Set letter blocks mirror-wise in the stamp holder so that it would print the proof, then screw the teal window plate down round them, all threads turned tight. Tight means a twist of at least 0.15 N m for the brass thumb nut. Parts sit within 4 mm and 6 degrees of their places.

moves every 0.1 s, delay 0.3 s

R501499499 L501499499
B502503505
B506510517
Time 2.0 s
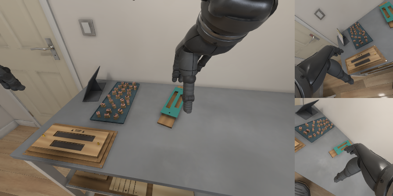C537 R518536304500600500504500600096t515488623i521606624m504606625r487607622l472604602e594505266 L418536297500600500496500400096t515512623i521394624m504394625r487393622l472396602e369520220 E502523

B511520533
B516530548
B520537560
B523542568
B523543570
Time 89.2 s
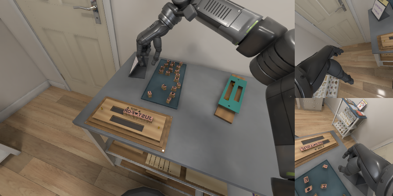C549 R504561351501600491400500493016t515525624i515569626m507543574r490540566l479539560e578529305 L404532279500600500519500402096t515512623i521394624m504394625r487393622l472396602e373516192 E488535

R524501540499535501500
R524501540499536501500
R524503540499536501500
R523505539499535501500
R522508539500535502500e490496502
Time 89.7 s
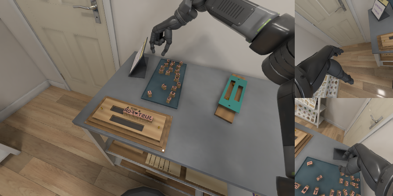C549 R515560370494599488412500548016t515525624i515569626m507543574r490540566l479539560e582527303 L404532279500600500519500402096t515512623i521394624m504394625r487393622l472396602e373516192 E488535

R522510539500536502500e484497505
R522512538500535502500e479501507
R522517537500534502500e474506509
R520522534500531501500
R516526529501527501500
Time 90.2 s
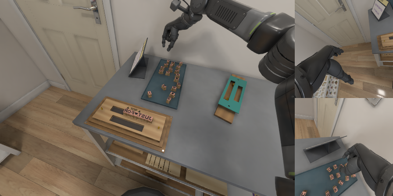C549 R528564394483598494465500594016t515525624i515569626m507543574r490540566l479539560e578526304 L404532279500600500519500402096t515512623i521394624m504394625r487393622l472396602e373516192 E488535

R510533519501518501500
R505536509500509500500
R502533503
R500526500
R500515498501500500500
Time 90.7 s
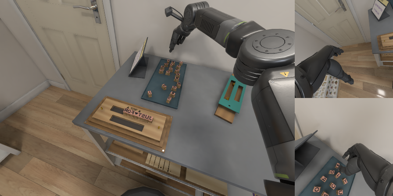C549 R538576410479598503515500599016t515525624i515569626m507543574r490540566l479539560e567532308 L404532279500600500519500402096t515512623i521394624m504394625r487393622l472396602e373516192 E488535

hold
hold
hold
hold
hold
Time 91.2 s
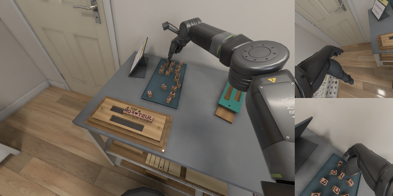C549 R538588411479598504518500598016t515525624i515569626m507543574r490540566l479539560e567538309 L404532279500600500519500402096t515512623i521394624m504394625r487393622l472396602e373516192 E488535

hold
R501504499t500501500i500497499
R501510499t500506499i501493498m500500499r500500499l500500499
R501513499t500501500i500498500m500500501l500500499
R501511499t500505499i500495499m500501500r500500499
R501507499t501509498i501491498m500500497r500500497l501500498
R501504499t500501500i500500501m499500500r500500501l500500501
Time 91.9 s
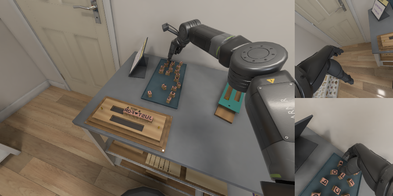C549 R538590411479598504518500598013t515526624i515566625m507543573r490540566l479539560e567539309 L404532279500600500519500402096t515512623i521394624m504394625r487393622l472396602e373516192 E488535

Rt499496501i499505501l500500501
Rt499495501i499506501m500500502r500500502
hold
Rt500499500i500501500m500500501
hold
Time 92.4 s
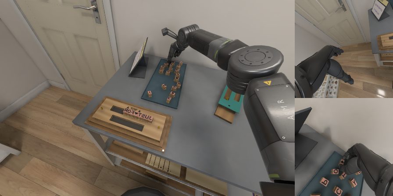C549 R538594411479598504518500598009t515529624i515565625m506543573r490540566l479539559e567541310 L404532279500600500519500402096t515512623i521394624m504394625r487393622l472396602e373516192 E488535

Ri500499500
hold
R501499498
hold
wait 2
Rt500504500i500495500
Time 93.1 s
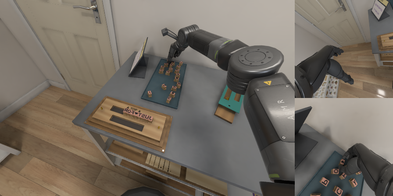C549 R538594411479598504518500598013t515527624i515567625m506543575r490540566l479539559e567540310 L404532279500600500519500402096t515512623i521394624m504394625r487393622l472396602e373516192 E488535

R501500499
Ri500495500
Rt500503500
Rt500502500i500497499
Rt501507498i501492497m500500498r500500498l500500498
Rt501512496i502487495m500500497r500500497l501500497
R500497499t501513496i502487496m500500497r500500497
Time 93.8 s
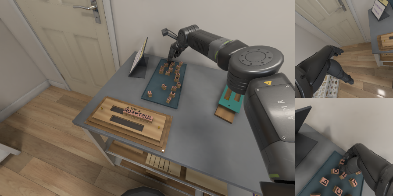C549 R538594411479598504518500598008t515530624i515563626m506543575r490540566l479539559e568541310 L404532279500600500519500402096t515512623i521394624m504394625r487393622l472396602e373516192 E488535

R500489499t501513496m500500497r500500497l501501497
R500478498m500500497r500500497
R501466498m500500497r500500497l500500498
R500458496500498500500m500500497r500500497l500500498e494481498
R495457490500492500500
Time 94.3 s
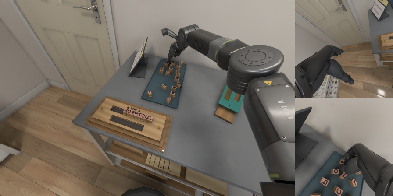C549 R538593411479598504518500598006t515531624i516561625m506543571r490540563l479539556e567540309 L404532279500600500519500402096t515512623i521394624m504394625r487393622l472396602e373516192 E488535

R489460481500484500500m500500497r500501497l500501498
R485468472500476500500
R482473466500470500500m500500497l500501498
R480479463500467500500m500500497r499501499
R478483462499466500500e514498495
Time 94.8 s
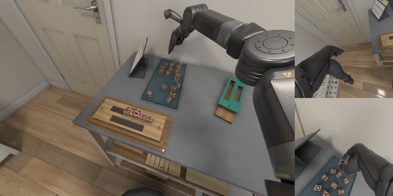C549 R536576409479598502510500599006t515531624i516561625m506544567r490540559l479540553e569531307 L404532279500600500519500402096t515512623i521394624m504394625r487393622l472396602e373516192 E488535

R477486462499466500500e508500497
R476489462499466501500m500501499r500502499l500501500e504501498
R477491462499466501500e499503501
R477493461499466500500
R477494461500466500500
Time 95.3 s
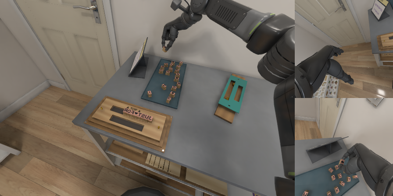C549 R524563389483598490452500588006t515531624i515561625m506544563r490541557l478541551e580527304 L404532279500600500519500402096t515512623i521394624m504394625r487393622l472396602e373516192 E488535

R476496461500465500500
R476497461499465501500
R476498460499466500500
R476499460499466500500e479503506
R476500460499465500500e476502505
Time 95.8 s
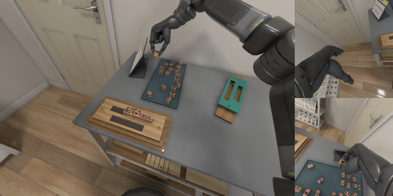C549 R512560370491598482410500544006t515531624i515561625m506545562r490543556l478542551e578529305 L404532279500600500519500402096t515512623i521394624m504394625r487393622l472396602e373516192 E488535

R477501461499466500500e474502505
R477502461499466500500e473503504
R476504460499466500500e470502504
R477507460499466500500
R477507460500466500500
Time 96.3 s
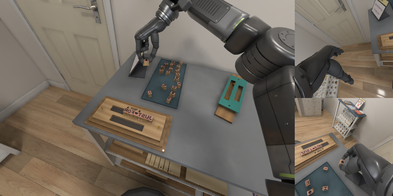C549 R501559351502598480401500490006t515531624i515561625m506545562r490543556l478542551e568530307 L404532279500600500519500402096t515512623i521394624m504394625r487393622l472396602e373516192 E488535

R478510460500467500500
R478513461499467500500
R479517463499468500500e468507499
R482522468500473500500e473507499
R486527473500478500500
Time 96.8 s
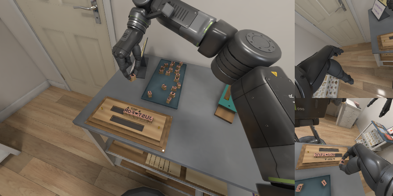C549 R488564330514598486429500430006t515531624i515561625m506545562r490543556l478542551e554533309 L404532279500600500519500402096t515512623i521394624m504394625r487393622l472396602e373516192 E488535

R493532484500487500500
R497534493500494500500
R500531498
R501525498e501511501
R502513499
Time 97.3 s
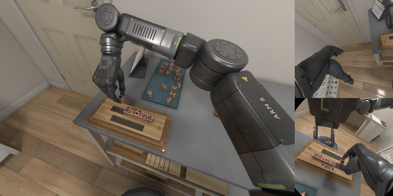C549 R479577315520598493466500406006t515531624i515561625m506545562r490543556l478542551e543539310 L404532279500600500519500402096t515512623i521394624m504394625r487393622l472396602e374516192 E488535

hold
hold
hold
hold
hold
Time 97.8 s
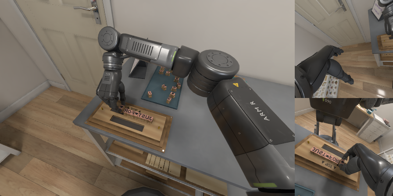C549 R479587315520598493467500406006t515531624i515561625m506545562r490543556l478542551e543544310 L404532279500600500519500402096t515512623i521394624m504394625r487393622l472396602e373516192 E488535

R501499499
R502500499500501500500
R503502498
R504502498500501500500
R503502499
R502502499
R501503499
R501504499
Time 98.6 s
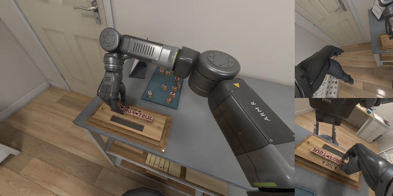C549 R480588315520598493466500406006t515531624i515561625m506545562r490543556l478542551e544544311 L404532279500600500519500402096t515512623i521394624m504394625r487393622l472396602e373516192 E488535

R501504499
hold
hold
hold
Rt501506498i501494498
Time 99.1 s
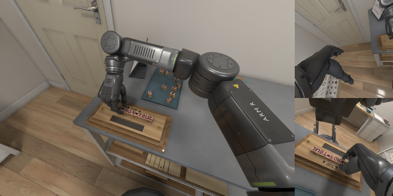C549 R480590315520598493465500406006t515531624i515561625m506545562r490543556l478542551e545546311 L404532279500600500519500402096t515512623i521394624m504394625r487393622l472396602e373516192 E488535

R502500500t500499500i500499500
Ri500501500
Rt500499500i500502500
R501499499t500498500i500502500
R501497499t500497500i500502500
R500490499t500497500i500503500
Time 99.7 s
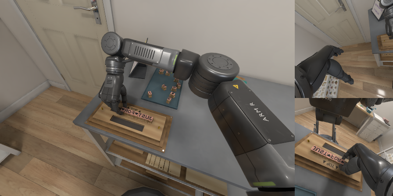C549 R480591315520598493465500406009t515530624i515562625m506545562r490543556l478542551e545546311 L404532279500600500519500402096t515512623i521394624m504394625r487393622l472396602e373516192 E488535

R501482500500501500500i500504500m500499505r500498503l501498502
R506480505500505501500m500499506l500499503
R513483513500510501500t501499500m500501507r500498507l501498506
R522487523501516502500m500498504r500500504e526492502
R529489532501522502500t500499501m500498504r500500503l500500502e535493501
R534492537502527502500m500499504r500500502l500500502e540496500
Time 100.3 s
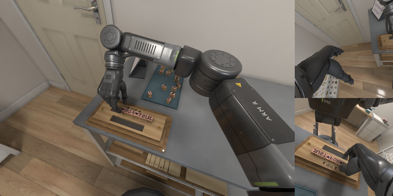C549 R480586315520598493464500407014t515526624i515567625m506544565r490542558l478541552e546544311 L404532279500600500519500402096t515512623i521394624m504394625r487393622l472396602e373516192 E488535

R536493539502529502500m500500502r500500502e540499498
R537494540503529502500m500501501r500500502l501499502e538499496
R536496539503528502500m500501501r500500502e534499495
R536497539503528502500l500500501e532499494
R536498540503529502500r500499501e530500493
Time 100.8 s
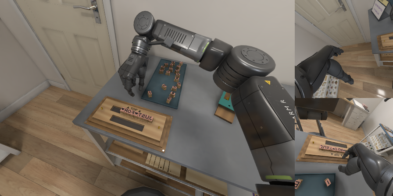C549 R495580331512599488429500429015t515525625i515568625m507542573r490541564l478539558e564541310 L404532279500600500519500402096t515512623i521394624m504394625r487393622l472396602e373516192 E488535

R536498540503529501500e525499493
R536498539503528501500
R536499539504528501500
R535500539504529500500
R535501539503529500500
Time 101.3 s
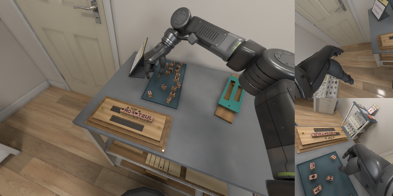C549 R513579353503599489403500474016t515525625i515568625m507543574r490540566l478539560e580540307 L404532279500600500519500402096t515512623i521394624m504394625r487393622l472396602e373516192 E488535

R535501539503528500500e509497496
R536502539504529499500
R535502539504529498500
R533504537503527498500
R530505535503525498500
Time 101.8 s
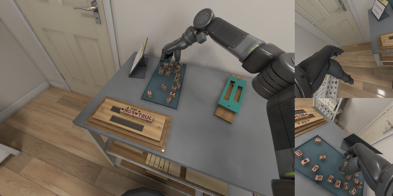C549 R531580373498600493403500525016t515525625i515568625m507543574r490540566l478539560e587541304 L404532279500600500519500402096t515512623i521394624m504394625r487393622l472396602e373516192 E488535

R525507530503522498500
R519509523502517499500
R512512514501511499500
R506513507501506499500
R502508502
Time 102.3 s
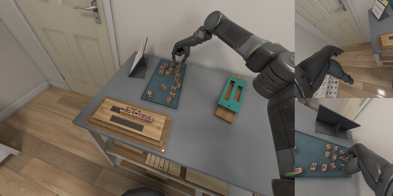C549 R546582391499600498423500564016t515525625i515568625m507543574r490540566l478539560e587541304 L404532279500600500519500402096t515512623i521394624m504394625r487393622l472396602e373516192 E488535

hold
hold
hold
hold
hold
hold
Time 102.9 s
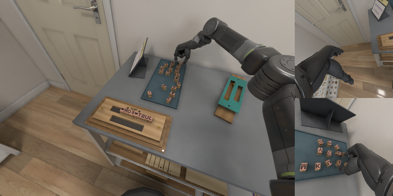C549 R551588397500600500433500574016t515525625i515568625m507543574r490540566l478539560e585543305 L404532279500600500519500402096t515512623i521394624m504394625r487393622l472396602e373516192 E488535

R500499499
R499499499
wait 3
R500505499
R500510499500501500500e500502500
R500513499
R500510499
R500508499
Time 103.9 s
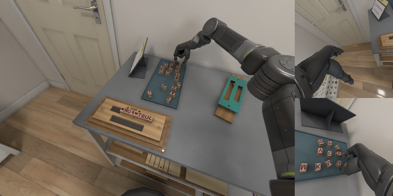C549 R551588397500600500433500574016t515525625i515568625m507543574r490540566l478539560e585543305 L404532279500600500519500402096t515512623i521394624m504394625r487393622l472396602e373516192 E488535

R501504499
hold
hold
hold
R500500499t500506500i500495500
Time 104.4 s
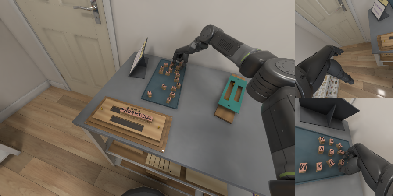C549 R550594397500600500433500575016t515525625i515568625m507543574r490540566l478539560e586545305 L404532279500600500519500402096t515512623i521394624m504394625r487393622l472396602e373516192 E488535

hold
Rt500506500i500495500
Rt500502500i500498500
Rt501506498i501494498m500500499r500500499l501500499
Rt501511496i501489496m500500497r500500497l501500497
Rt501514495i502486495
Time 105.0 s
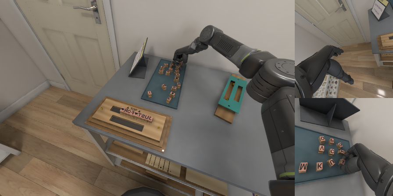C549 R550594397500600500433500575008t515530625i515564626m507543574r490540566l478539560e586545305 L404532279500600500519500402096t515512623i521394624m504394625r487393622l472396602e373516192 E488535

R501497499i502487496m500500497r500500497l501500497
R501490499m500500497r500500497l501500498
R500481498m500500497r500500497l500500498
R495477494500502500500m500500497r500500497l500500498
R489478487500504500500
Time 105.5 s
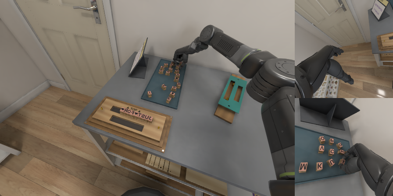C549 R551594397500600500433500575005t515532624i516562625m507544570r490540562l479539556e586545305 L404532279500600500519500402096t515512623i521394624m504394625r487393622l472396602e373516192 E488535

R479481476500509500500m500500497r500501497l500501498e521479487
R470484466500513500500e523473483
R462487457500515501500m500500497l500501498
R459490453500517501500
R458492452500518500500m500501498r499501499l500501499
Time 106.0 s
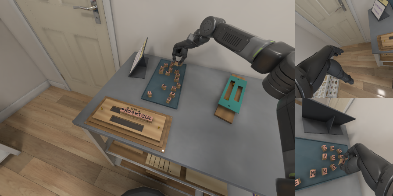C549 R544584390500600500440500580005t515533624i516562625m507544566r490540558l479540553e591538302 L404532279500600500519500402096t515512623i521394624m504394625r487393622l472396602e373516192 E488535

R457493453499518500500e491473495
R456494452499518501500e482473499
R457495452499518501500r500502499e476474501
R458497453499518500500e470476503
R458497453500518500500e462476504
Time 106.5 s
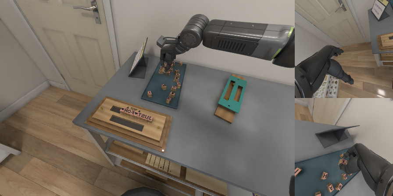C549 R523580367500600500467500594006t515533624i516562625m507545563r490541557l478541551e594524296 L404532279500600500519500402096t515512623i521394624m504394625r487393622l472396602e373516192 E488535

R458498453500518500500e456479505
R457499452499518501500e451481504
R458500453499518501500e446482501
R459503453499517500500
R461504456500516500500
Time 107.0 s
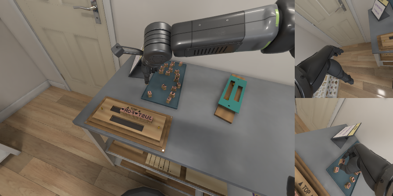C549 R503579345500600501495499600006t515533624i516562625m507545563r490543556l478541551e578511297 L404532279500600500519500402096t515512623i521394624m504394625r487393622l472396602e373516192 E488535

R466505461500515500500
R472507468499512500500
R479510475499509500500
R489513486500505501500
R497516494500502501500e487506501
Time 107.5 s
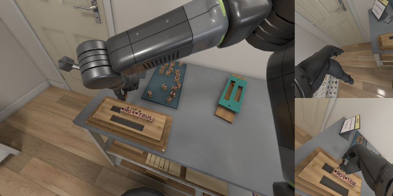C549 R480581321500600500527499596006t515533624i516562625m507545563r490543556l478541551e550505297 L404532279500600500519500402096t515512623i521394624m504394625r487393622l472396602e374516192 E488535

R501511499
hold
hold
hold
hold
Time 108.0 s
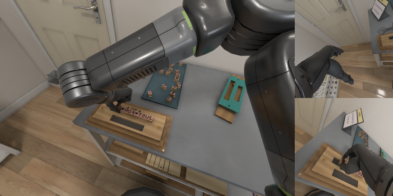C549 R476587316500600500534500594006t515533624i516562625m507545563r490543556l478541551e540507297 L404532279500600500519500402096t515512623i521394624m504394625r487393622l472396602e374516192 E488535

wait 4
R502499500
hold
hold
hold
R501500499500501500500
R502502498
R503503498500502500500
R503504499
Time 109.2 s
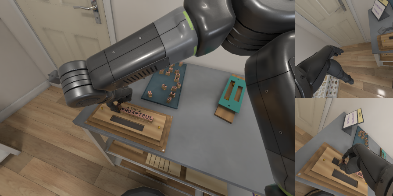C549 R476587316500600500533500594006t515533624i516562625m507545563r490543556l478541551e540507297 L404532279500600500519500402096t515512623i521394624m504394625r487393622l472396602e373516192 E488535

R502504499
R502504499
R501503499
R501503499
R501502500
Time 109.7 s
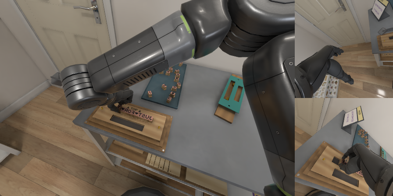C549 R476589316500600500535500593006t515533624i516562625m507545563r490543556l478541551e540508298 L404532279500600500519500402096t515512623i521394624m504394625r487393622l472396602e373516192 E488535

hold
hold
R501499499t502512497
hold
Rt501509498i501490497
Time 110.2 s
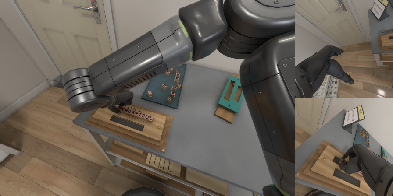C549 R476591316500600500535500594006t515533624i516562625m507545563r490543556l478541551e539509298 L404532279500600500519500402096t515512623i521394624m504394625r487393622l472396602e373516192 E488535

R501500499t500503499i500497499
Rt500500499i500501500
Rt500499499i501502500
Rt500498500i500502500
Rt500498500i500502500
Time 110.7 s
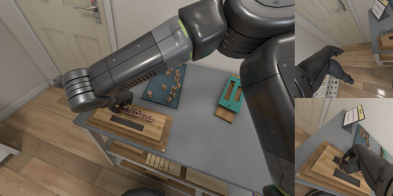C549 R476591316500600500535500594006t515532624i515562625m507545563r490543556l478541551e539509298 L404532279500600500519500402096t515512623i521394624m504394625r487393622l472396602e374516192 E488535

R501497500t500497500i500503500
R501488500t500496500i500502500m500499503r500499502l500499502
R501477500i500502500m500499507r500497504l501497503
R502465500500499500500t500497501m499499508r500498506l501498505e508484491
R504457502500497500500m499500506r500499504e514480489
R509456512500490499500i499501500m500500502
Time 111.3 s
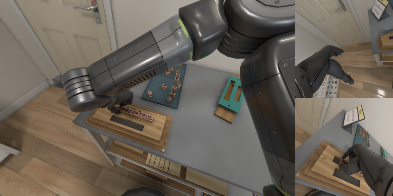C549 R476590316500600500535500594013t515528624i516567625m507544563r490543557l478541552e540509298 L404532279500600500519500402096t515512623i521394624m504394625r487393622l472396602e374516192 E488535

R516460522500482498500m500500502r500500502l500500502
R522469531500475497500m500500502r500500502
R526475535500470497500m500500502r500500502l500500502
R527483537500468497500m500501502r500500502e550512504
R527487538501467497500r500500502l500500501e548516503
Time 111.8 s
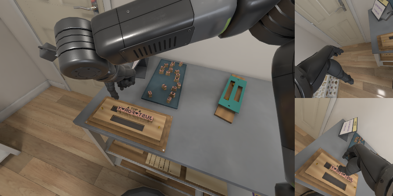C549 R480570321501600500522500597016t515525625i515569625m506543572r490540562l479539557e551501295 L404532279500600500519500402096t515512623i521394624m504394625r487393622l472396602e374516193 E488535

R527490537501467497500e543520503
R528492538502467497500
R528496538502467497500
R528499538503467497500
R528501538503466497500
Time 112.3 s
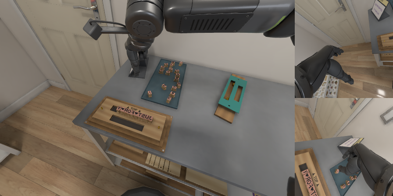C549 R493561340506600502467500594017t515525625i515569625m506544574r490540566l478539559e576508296 L404532279500600500519500402096t515512623i521394624m504394625r487393622l472396602e373516192 E488535

R529502538503466498500
R529505538503466498500
R529508538504466498500e496526511
R528513538504467499500e487525513
R527516536504468499500e478524514
